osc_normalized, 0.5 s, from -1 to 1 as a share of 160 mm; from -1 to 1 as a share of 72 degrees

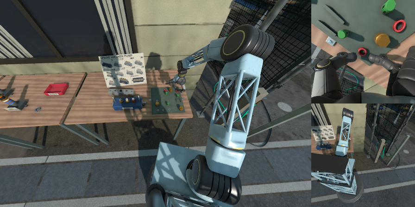R 757 173 855, 0 1 -100, 55 84 0, 30, tips 0 -28 158, 30 124 157, 0 25 160, -30 124 157. Base. Camera 10 220 1626, 56 13 -82, 23 -97 0

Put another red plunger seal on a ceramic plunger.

[-0.005, -0.001, -0.087, 0.000, 0.000, 0.000, 0.60, 0.000, 0.000, 0.000, 0.000, 0.000, 0.000, 0.000, 0.000, 0.000, 0.000, 0.000, 0.000, 0.000, 0.000, 0.000]
